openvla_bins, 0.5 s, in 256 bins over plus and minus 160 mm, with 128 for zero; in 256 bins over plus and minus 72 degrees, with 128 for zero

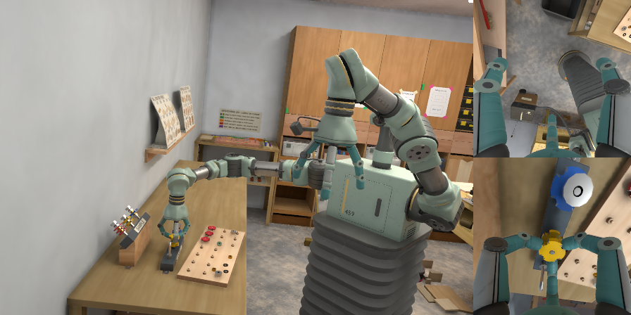R -242 316 1423, -10 97 22, 95 15 -25, 32, tips 0 -24 131, 21 12 131, -21 12 131. L 197 55 800, -10 97 22, -69 -23 69, 142, tips 0 82 147, 71 -41 147, -71 -41 147. Base. Camera 711, 10 -97 -22

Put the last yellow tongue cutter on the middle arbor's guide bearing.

128 136 130 128 128 128 31 128 128 128 128 128 128 128 128 128 128 128 128 128 128 128 255 128 128 128 128 128 128 128 128 128 128 128 128
